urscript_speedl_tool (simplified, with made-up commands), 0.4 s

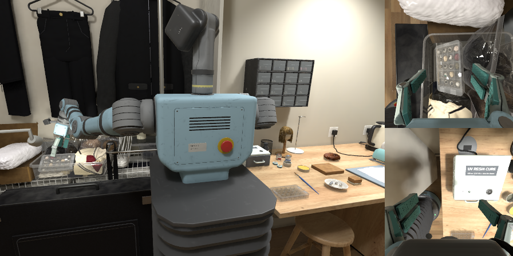R 295 349 1190, 0 100 0, 97 0 22, 120. L -644 353 940, -36 93 2, -19 -9 98, 96. Camera 755, 0 24 97, 100 -1 0

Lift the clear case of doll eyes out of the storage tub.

right: speedl(in_tool([0.000, 0.000, 0.000, 0.00, 0.00, 0.00]), a=5)
right: rq_move(0)
left: speedl(in_tool([-0.034, 0.020, -0.002, -0.02, -0.01, -0.02]), a=5)
left: rq_move(50)
